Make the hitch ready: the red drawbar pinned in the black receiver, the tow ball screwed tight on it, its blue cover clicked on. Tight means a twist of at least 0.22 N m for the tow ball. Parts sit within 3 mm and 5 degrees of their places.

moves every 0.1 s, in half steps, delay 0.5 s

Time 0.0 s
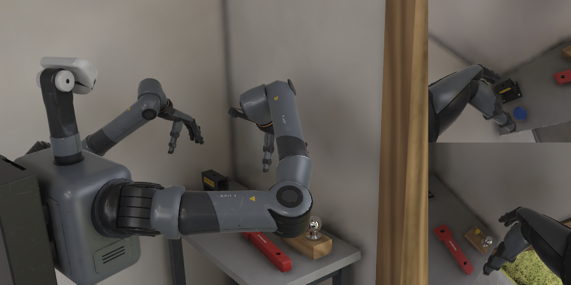C519 R537636592501600500573500569096t517487622i529606624m506607625r482607621e529623493 L466643657500600499428499431096t517513622i529394623m506393625r482393621e374647642

hold
B500500497
B501500489
B503500477
R503500497 B505500465
L506500497 B506500455
B506500446
B507500438
R499498496 L500498497 B508499432
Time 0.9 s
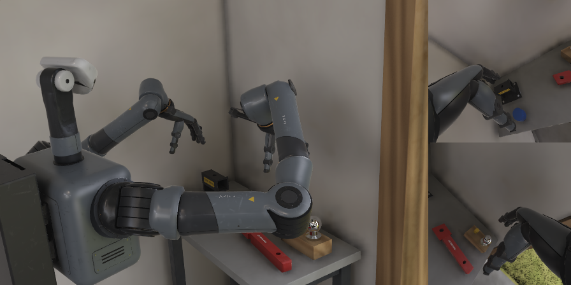C519 R538636589501600500574500567096t517487622i529606624m506607625r482607621e529623492 L469643656500600499426499432096t517513622i529394623m506393625r482393621e375647642

B509499427
B510499423
B510499421
L501500499 B510499419
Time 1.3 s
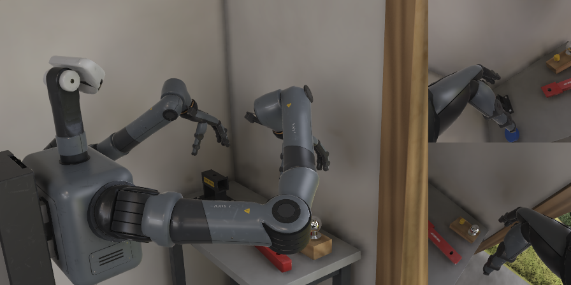C519 R549636571501600500583500556096t517487622i529606624m506607625r482607621e526623478 L490644647499600499418499443096t517513622i529394623m506393625r482393621e393647646

R499500499 B510499420
B510499423
B509499427
B508499433
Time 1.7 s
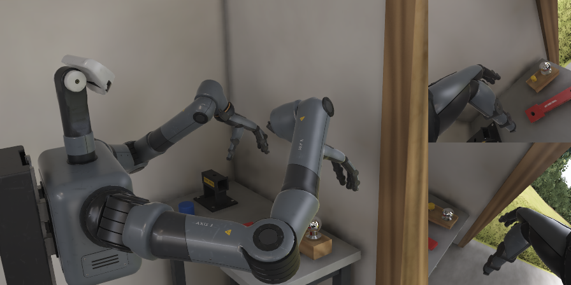C519 R558636544501600500592500539096t517487622i529606624m506607625r482607621e517623454 L515643630499600500408499460096t517513622i529394623m506393625r482393621e423647648

B508499440
B507500449
R500498503 L497500503 B505500458
L499500504 B504500468
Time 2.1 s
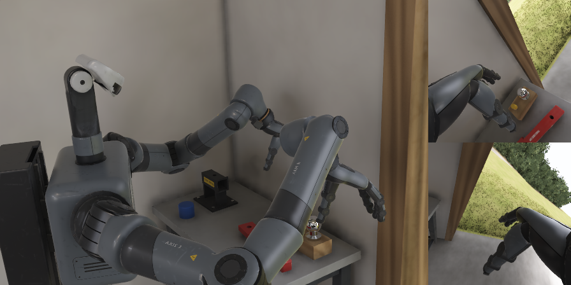C519 R563636505500600500599500514096t517487622i529606624m506607625r482607621e502623432 L544643599499600500401499486096t517513622i529394623m506393625r482393621e457647642

R499498504 B503500479
L499500504 B501500490
R499500504 L499500504
hold
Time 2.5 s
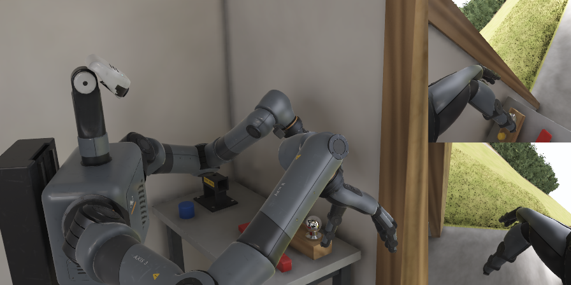C519 R561636479500600500600500496096t517487622i529606624m506607625r482607621e486623417 L558643575499600500400499503096t517513622i529394623m506393625r482393621e481647632

hold
hold
R501500499
hold
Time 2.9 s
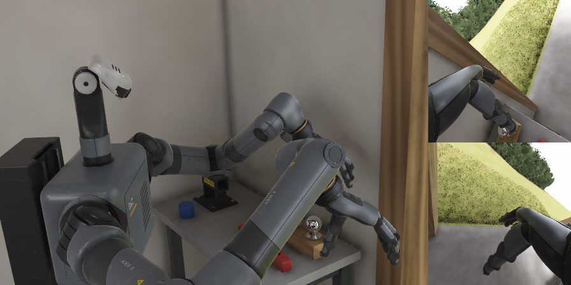C519 R559636472500600500600500491096t517487622i529606624m506607625r482607621e480623412 L561644568499600500400499508096t517513622i529394623m506393625r482393621e489647627

hold
hold
R500496500 L500496500
R500490500e500490500 L500490500e500490500
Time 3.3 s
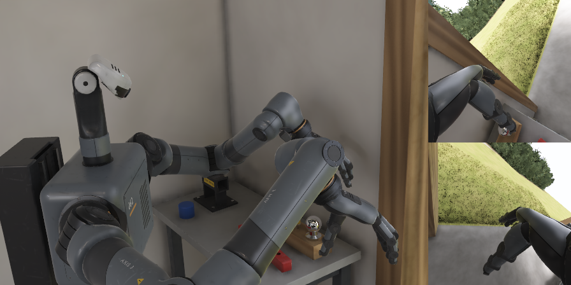C519 R559636472500600499600500491096t517487622i529606624m506607625r482607621e480623413 L561643568499600500400499508096t517513622i529394623m506393625r482393621e489647627

R500480500e500478500 L500480500e499480501
R499470499e499470499 L500470500e499470501
R497462500e500464500 L497462500e500462500
R499454501e501458501 L497454500e501458499
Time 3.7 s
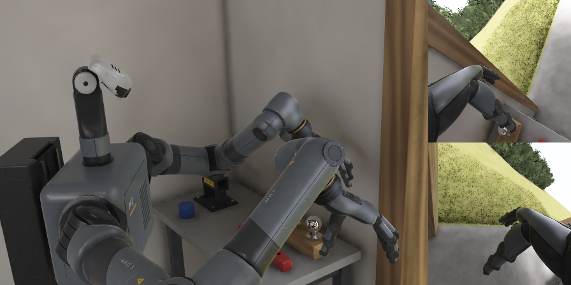C519 R559636472500600499600500491096t517487622i529606624m506607625r482607621e480623413 L561643568499600500400499508096t517513622i529394623m506393625r482393621e489647627

R500446500e503452503 L500446500e504454499
R500452500e501454501 L500452500e504454499
R500460500e500460500 L500460500e500460500
R500460500e500460500 L500462500e500460500
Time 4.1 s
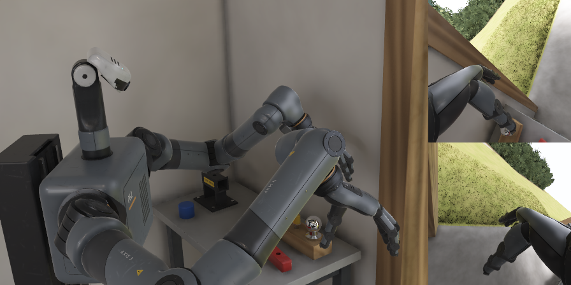C519 R559630472500600499600500491096t517487622i529606624m506607625r482607621e480619413 L561638568499600500400499508096t517513622i529394623m506393625r482393621e489643627

R500460500e500460500 L500460500e500460500
R500460500e500460500 L500460500e500460500
R500462500e500462500 L500460500e500460500
R499462499e499462499 L500462500e499462501
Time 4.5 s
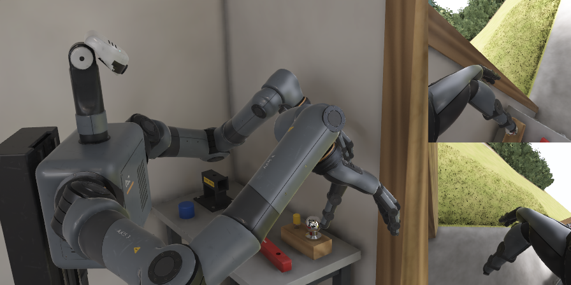C519 R559620472500600499600500491096t517487622i529606623m506607625r482607621e481609413 L561628568499600500400499508096t517513622i529394623m506393625r482393621e489633627

R499462499e499462499 L500464500e499462501
R500458500e500460500 L497460500e500462500
R500460500e501460501 L497458500e501462499
R499466501e500464500 L500464500e500464500
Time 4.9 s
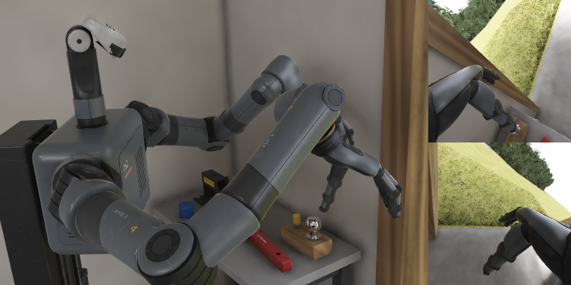C519 R559611472500600499600500491096t517487622i529606623m506607625r482607621e481601413 L561619568499600500400499508096t517513622i529394623m506393625r482393621e489625627

R500466500e500466500 L500466500e500464500
R500464500e500464500 L500464500e500464500
R500464500e500464500 L500464500e500464500
R500464500e500464500 L500466500e500464500
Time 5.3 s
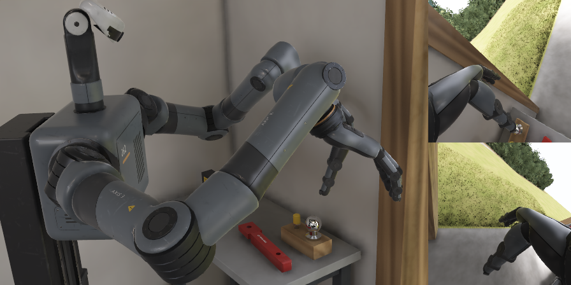C519 R559604472500600500600500491096t517487622i529606623m506607625r482607621e481592413 L561612568499600500400499508096t517513622i529394623m506393625r482393621e489616627

R500462500e500464500 L500462500e500464500
R500460500e500462500 L500460500e500462500
R500462500e500462500 L500462500e500462500
R499464499e499464499 L500464500e497464500
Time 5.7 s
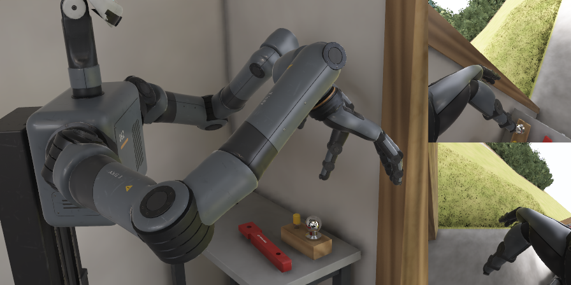C519 R559595472500600499600500491096t517487622i529606623m506607625r482607621e481584413 L561603568499600500400499508096t517513622i529394623m506393625r482393621e489609627

R497460500e499460499 L499460501e497460500
R499456501e500456500 L499456499e499456501
R500460500e500458500 L499460499e499458501
R500468500e499462499 L500468500e496462501
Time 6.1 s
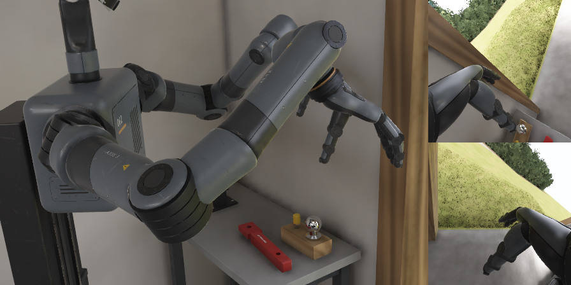C519 R559587472500600499600500491096t517487622i529606623m506607625r482607621e481576413 L561595568499600500400499508096t517513622i529394623m506393625r482393621e490601627

R500478500e497470497 L500476500e496472501
R500486500 L500486500e499486499
Le500496500
R500498500
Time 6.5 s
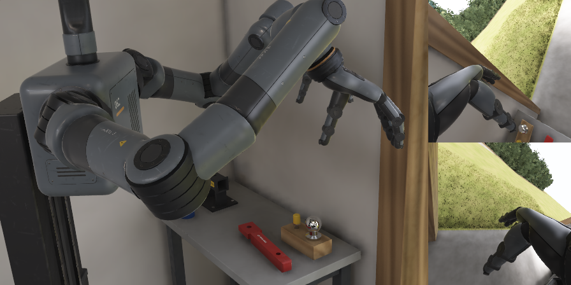C519 R559578472500600499600500491096t517487622i529606623m506607625r482607621e481567413 L561586568499600500400499508096t517513622i529394623m506393625r482393621e489592627

hold
hold
hold
hold
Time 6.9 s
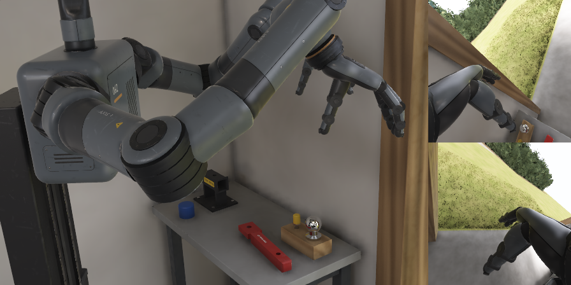C519 R559574472500600499600500491096t517487622i529606623m506607625r482607621e480561413 L561582568499600500400499508096t517513622i529394623m506393625r482393621e489586627

Lr500505501
Lr502527499
Lr505559478
Lr504558453
Lr502535450
hold
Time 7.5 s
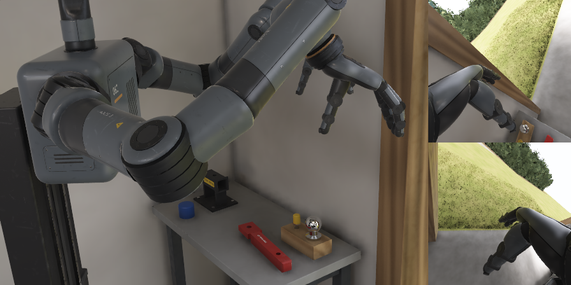C519 R559574472500600499600500491096t517487622i529606623m506607625r482607621e480561413 L561582568499600500400499508096t517513622i529394623m506393625r482393621e489586627

hold
Lr500500496
L497506503500504500500t500496501i500504501m500504500
L490524510500518500500t500490502i499509501m500510500
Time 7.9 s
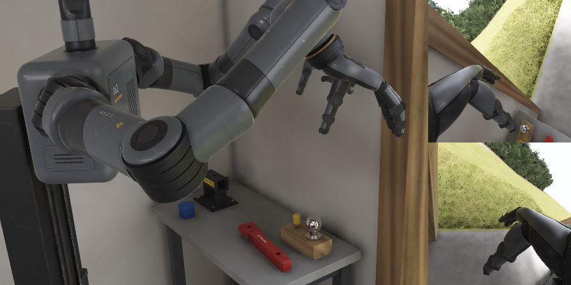C519 R559574472500600499600500491096t517487622i529606623m506607625r482607621e480561413 L561582568499600500400499508096t517513622i529394623m506393625r487457588e489586627

L482542516500528500500t500489501i499511501m500512500
L478550520500534500500t500489501i499512500m500512500
L476552521500538500500t500488500i499511500m500512500
L476554521500538500500t500488500i499511500m500512500
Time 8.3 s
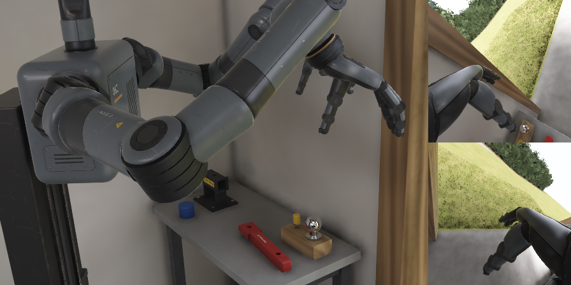C519 R559574472500600499600500491096t517487622i529606623m506607625r482607621e480561413 L561582568499600500400499509096t517513622i529394624m506393625r487460568e489586627

L478556520500538500500t500489500i499512500m500512500
L479556519500538500500t500494500i499506500m500507500
L478554520500536500500t500491500i500504500r500499499
L479554521500536500500t500501500m500501500r500499500
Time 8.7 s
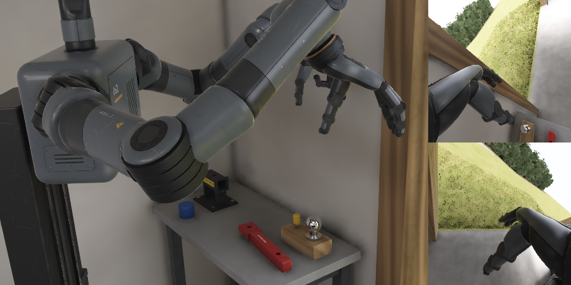C519 R559574472500600500600500491096t517487622i529606623m506607625r482607621e480561413 L557591572499600500405499530075t517500624i528409625m506407625r487460567e481590631

L478556520500538500500t500497500i500503500m500503500
L478554520500538500500t500491499i500506499m500506499r500500499
L478554520501538501500t500499500i500501500m500501500r500501500
L478554520501538501500t500496500i500503500m500503500
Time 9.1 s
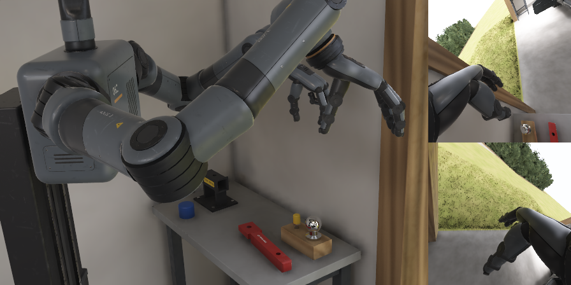C519 R559574472500600500600500491096t517487622i529606623m506607625r482607621e480561413 L553603576500600500417500556051t517488624i527420625m506420625r487460567e469595635

L478556520500538500500t500502500i500499500m500499500r500500501
L478556520500538500500t500501500i500499500
L478554520501538501500m500499500
L479554521501538501500
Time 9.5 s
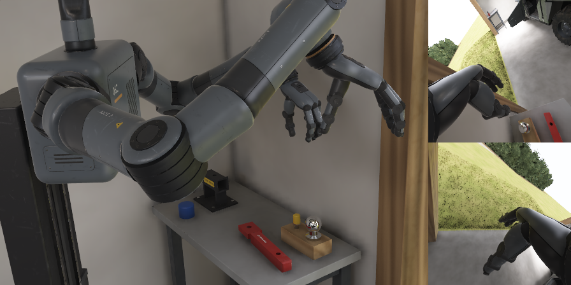C519 R559574472500600500600500491096t517487622i529606623m506607625r482607621e480561413 L548613580500600500433500574043t517483624i526424625m506423624r487459566e460598637

L479554521500538500500
L478554520499536501500
L478554520500536500500
L478554520501538501500
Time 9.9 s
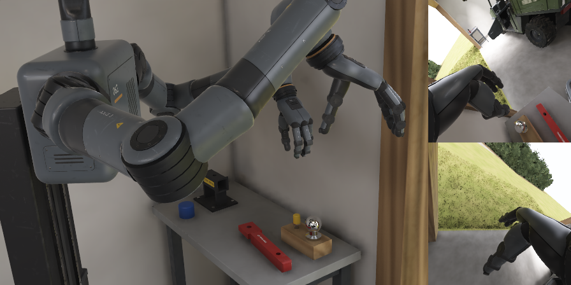C519 R559574472500600500600500491096t517487622i529606623m506607625r482607621e480561413 L543627585500600500460500592042t517482624i526424625m506424624r487460567e456600638

L476554519501538501500
L479554519500538500500
L479556519500538500500
L479556519500538500500
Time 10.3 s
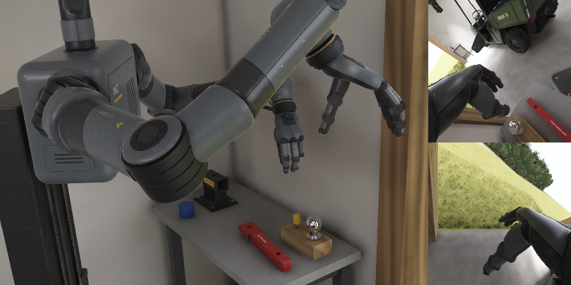C519 R559574472500600499600500491096t517487622i529606623m506607625r482607621e480561413 L538639589500600500487500599043t517483624i526424625m506423624r487460567e454601638

L479554519500538500500
L480554517501538499500
L482556516503538500500
L483558514501538501500
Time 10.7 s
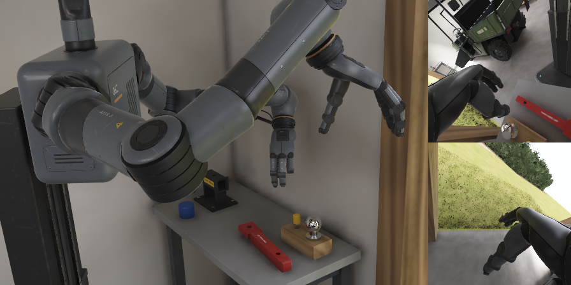C519 R559574472500600499600500491096t517487622i529606623m506607625r482607621e480561413 L533651593500600500516500599043t517483624i526423625m506423624r487460567e455601637

L483558514500538500500
L486558514500536500500
L487558513501536499500
L487558510501538499500
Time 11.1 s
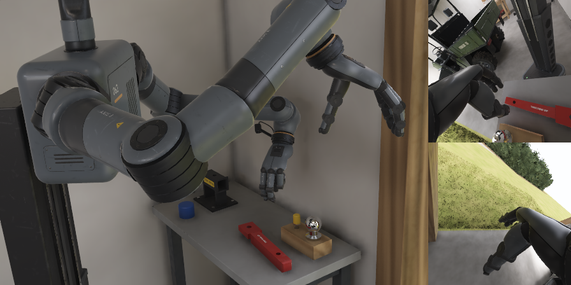C519 R559574472500600499600500491096t517487622i529606623m506607625r482607621e480561413 L529663597500600500544500590043t517483624i526423625m506423624r487460567e458602635

L489560509500538500500
L492560506500538500500
L494558506503536500500
L496550501503530500500
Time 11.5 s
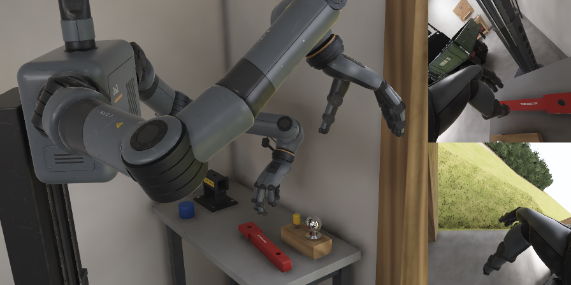C519 R559574472500600499600500491096t517487622i529606623m506607625r482607621e480561413 L526676601499600500567501574043t517483624i526423625m506423624r487460567e462604632

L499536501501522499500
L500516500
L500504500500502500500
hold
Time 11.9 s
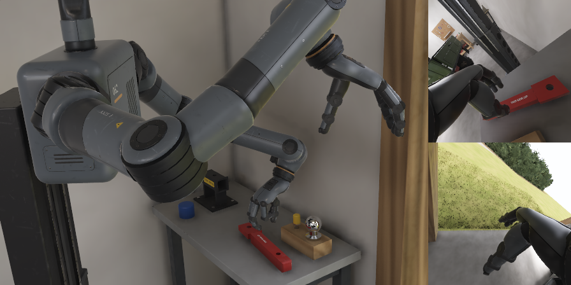C519 R559574472500600499600500491096t517487622i529606623m506607625r482607621e480561413 L523689602500600499585501552043t517483624i526423625m506423624r487460567e467607627

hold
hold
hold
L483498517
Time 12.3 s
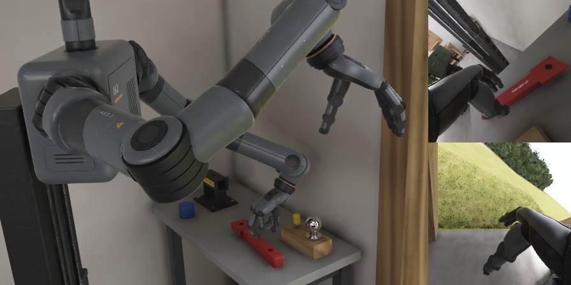C519 R559574472500600499600500491096t517487622i529606623m506607625r482607621e480561413 L523695603500600500591500541043t517483624i526423625m506423624r487460567e470609623

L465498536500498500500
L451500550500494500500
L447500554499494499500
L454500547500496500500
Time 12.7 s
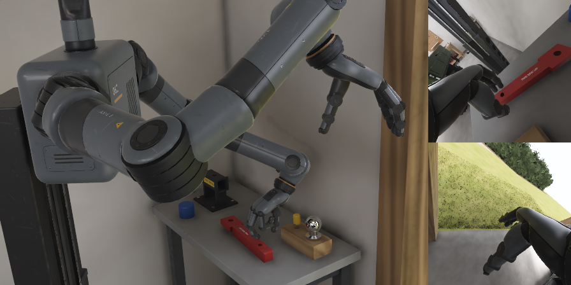C519 R559574472500600499600500491096t517487622i529606623m506607625r482607621e480561413 L523695603500600500591500541043t517483624i526423625m506423624r487460567e471609623

L468500533500496500500
L485500516
hold
hold
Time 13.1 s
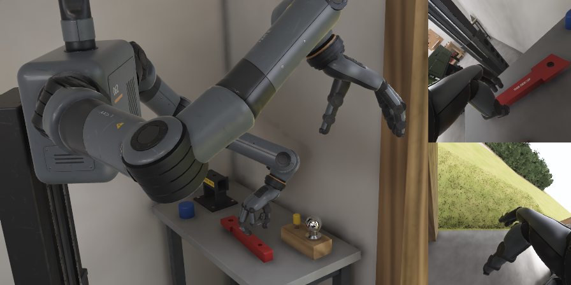C519 R559574472500600500600500491096t517487622i529606623m506607625r482607621e480561413 L516695610500600500590500543043t517483624i526423625m506423624r487460567e465607628

hold
hold
hold
hold
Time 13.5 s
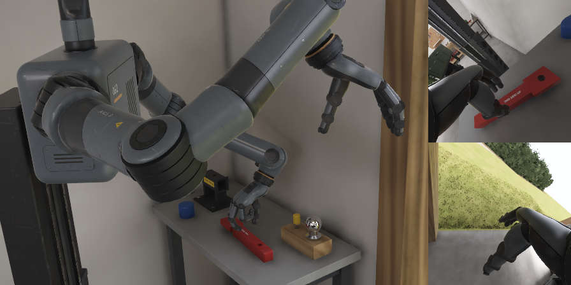C519 R559574473500600499600500491096t517487622i529606623m506607625r482607621e480561413 L510695617500600500589500545043t517483624i526423625m506423624r487460567e458605633

L496518499
L494536497
L497544497
L499544499
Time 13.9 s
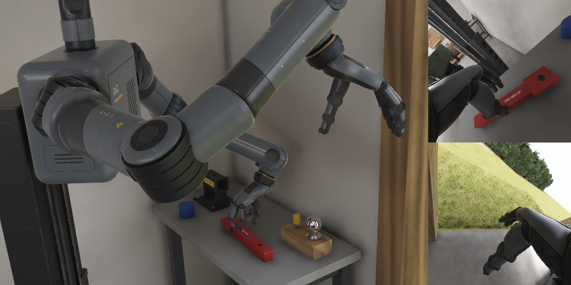C519 R559574472500600499600500491096t517487622i529606623m506607625r482607621e480561413 L510695617500600500589500545043t517483624i526423625m506423624r487460567e458605633

L499538499
L500528500
L500514500
hold
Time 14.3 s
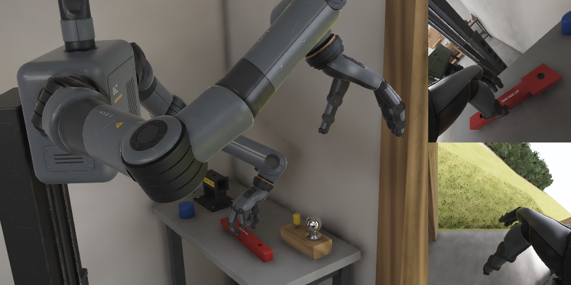C519 R559574472500600499600500491096t517487622i529606623m506607625r482607621e480561413 L509700616500600500589500545043t517483624i526423625m506423624r487460567e458607632

hold
Lt500497500i500503500m500502500
Lt500495500i500505500m500505500
L500500500t500495500
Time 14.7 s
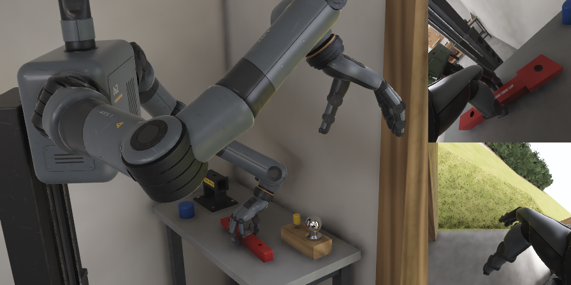C519 R559574472500600499600500491096t517487622i529606623m506607625r482607621e480561413 L509708616500600500589500545043t517483624i526423625m506423624r487460567e461610627

Lt499500500i500505500m500505500
Lt500501500i500505500m500505500
Li500505500m500505500
Li500505500m500505500
Li500505500m500505500
